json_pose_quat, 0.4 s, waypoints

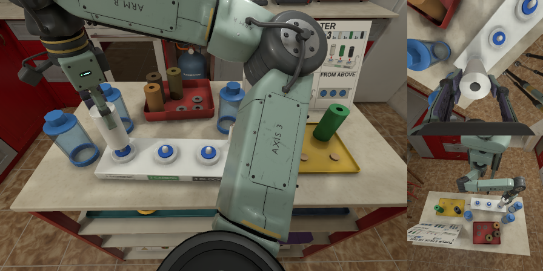R 497 308 187, 0 0 -100, -61 -79 0, 52. Base. Head 13 48. Camera 233 17 473, 65 15 -74, 22 -98 0
{"arm": {"position": [0.497, 0.308, 0.187], "rotation": [0.000, -0.947, 0.321, 0.000], "gripper": 0.052}, "base": [0.000, 0.000, 0.000], "head": [0.221, 0.838]}

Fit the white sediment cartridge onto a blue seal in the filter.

{"arm": {"position": [0.496, 0.308, 0.163], "rotation": [0.000, -0.947, 0.322, -0.001], "gripper": 0.042}, "head": [0.218, 0.836]}
